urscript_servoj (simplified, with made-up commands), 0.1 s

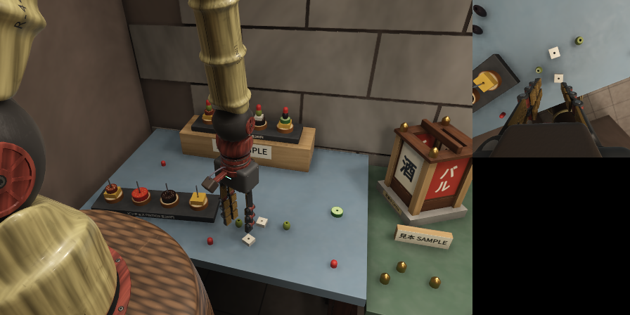R joints 6 29 48 95 3 8 10, 473 -43 72, 1 1 -100, -32 -95 -1, 44. Torso joints 416. Base. Camera -76 -282 685, 75 32 -58, 36 -93 -5
servoj([0.1019, 0.5046, 0.8308, 1.6569, 0.0535, 0.1371, 0.1708])
rq_move(169)
set_torso([0.416])
set_base([0.000, 0.000, 0.0000])

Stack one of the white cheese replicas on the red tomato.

servoj([0.1433, 0.5436, 0.8314, 1.6320, 0.0310, 0.1233, 0.2025])
set_base([0.000, 0.000, -0.0001])
